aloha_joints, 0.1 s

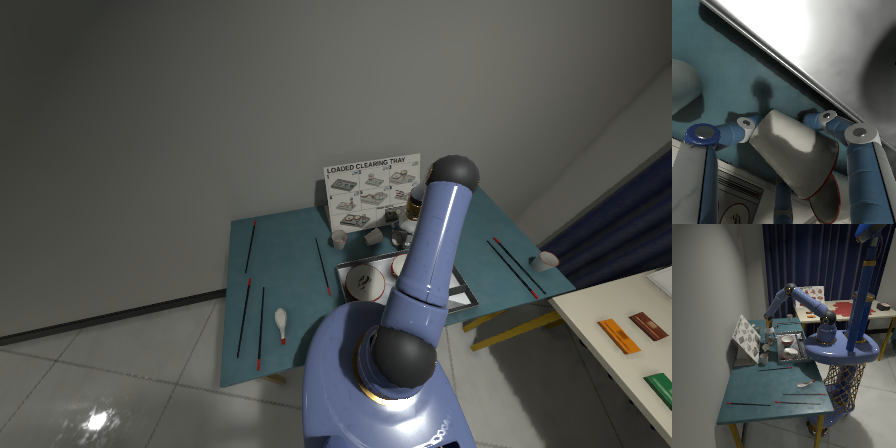R joints 36 55 4 90 -7 35 -124, 487 -278 810, -1 -1 -100, -11 99 -1, 52, tips 0 -33 145, 30 15 145, -32 17 145. Torso joints 582. Base. Camera 14 134 1600, 61 -14 -78, -23 -97 0
[0.623, 0.958, 0.071, 1.578, -0.118, 0.614, -2.162, 0.37, 0.000, -0.033, 0.145, 0.030, 0.015, 0.145, -0.032, 0.017, 0.145, 0.582, 0.000, 0.000, 0.000]

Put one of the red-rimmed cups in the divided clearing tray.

[0.623, 0.958, 0.071, 1.578, -0.118, 0.615, -2.162, 0.26, 0.000, -0.027, 0.144, 0.017, 0.011, 0.142, -0.018, 0.011, 0.142, 0.582, 0.000, 0.000, 0.000]
